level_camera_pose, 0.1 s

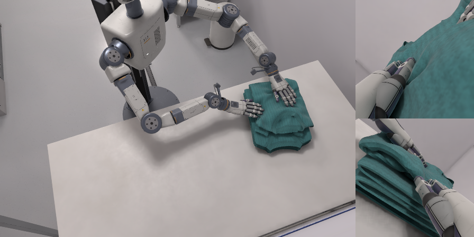R 297 1316 711, 38 92 -5, 92 -38 -5, 29, tips 55 104 74, 26 144 96, 3 153 102, -18 145 97, -40 123 85. L 491 1317 794, 17 91 -37, -39 41 82, 30, tips 56 -104 74, 27 -144 96, 4 -154 102, -18 -145 97, -40 -124 84. Base. Camera 1333, -3 89 46, 100 4 0
R574829428538592495592462495029t500500500i500500500m500500500r500500500l500500500 L623829449517591463461541582030t500500500i500500500m500500500r500500500l500500500 B500500500

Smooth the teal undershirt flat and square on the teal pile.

R574831425535594496593465493014i501499501m495492508r500499501 L622831447515593466461537584027i499500500m504505505r500503503l500501501
